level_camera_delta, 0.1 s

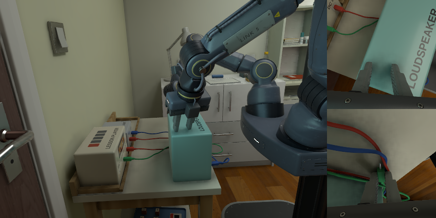R 96 407 788, 28 89 -35, 79 -1 62, 12. L 44 251 589, -13 90 41, 95 0 30, 31. Base. Camera 1176, -2 31 95, 100 5 0

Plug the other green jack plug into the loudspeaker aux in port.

R499501499500500500488 L500517501499500500501 B500500500
